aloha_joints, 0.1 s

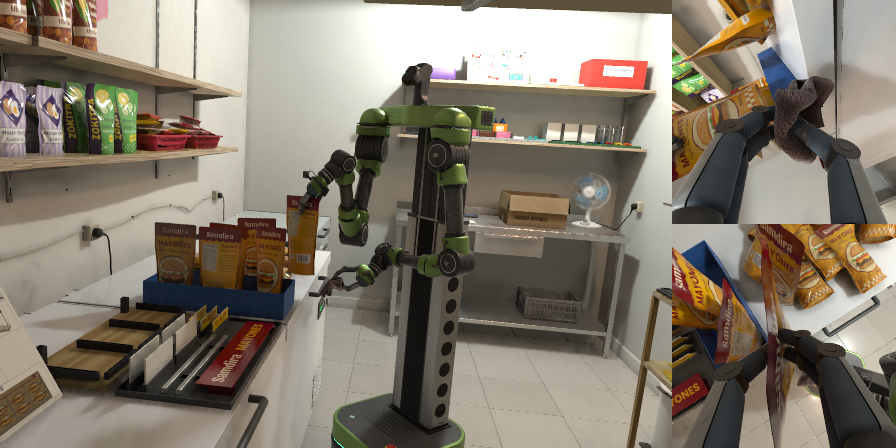R joints -35 20 136 -35 -112 155, 467 -107 1186, 19 -48 -86, -93 -38 0, 0, tips 0 -8 147, 12 2 147, -12 5 147. L joints -83 -18 107 -49 -89 50, 327 -68 916, 94 -31 -14, 4 51 -86, 0, tips 0 11 145, 12 -7 147, -12 -5 147. Torso joints 680. Base. Camera 1457 1576 1477, -55 -82 -17, -83 55 6
[-1.446, -0.322, 1.865, -0.854, -1.554, 0.876, 0.00, 0.000, 0.011, 0.145, 0.012, -0.007, 0.147, -0.012, -0.005, 0.147, -0.614, 0.341, 2.374, -0.612, -1.955, 2.705, 0.00, 0.000, -0.008, 0.147, 0.012, 0.002, 0.147, -0.012, 0.005, 0.147, 0.680, 0.000, 0.000, 0.000]

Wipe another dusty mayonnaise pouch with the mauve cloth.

[-1.447, -0.321, 1.865, -0.853, -1.556, 0.876, 0.00, 0.000, -0.010, 0.134, 0.012, 0.013, 0.137, -0.012, 0.013, 0.138, -0.714, 0.416, 2.313, -0.580, -1.957, 2.680, 0.00, 0.000, 0.015, 0.134, 0.012, -0.015, 0.138, -0.012, -0.013, 0.138, 0.681, 0.000, 0.000, 0.000]
